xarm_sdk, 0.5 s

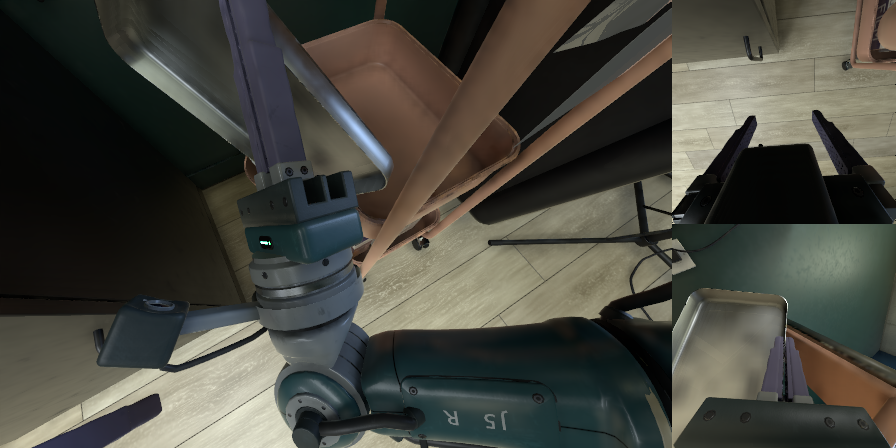R 309 -59 691, 85 -24 47, -53 -41 74, 2. L 160 200 528, 0 0 -100, 0 -100 0, 80. Camera 148 -28 765, 32 -18 -93, -49 -87 0
right.set_servo_cartesian([308.7, -59.4, 691.0, 57.8, -28.6, 90.7])
right.set_gripper_position(26)
left.set_servo_cartesian([160.1, 199.8, 528.4, -180.0, 0.0, 0.0])
left.set_gripper_position(850)

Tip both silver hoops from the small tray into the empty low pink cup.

right.set_servo_cartesian([282.2, -26.6, 685.0, 50.7, -19.0, 100.5])
right.set_gripper_position(4)
left.set_servo_cartesian([160.5, 199.9, 528.0, -180.0, 0.0, 0.0])
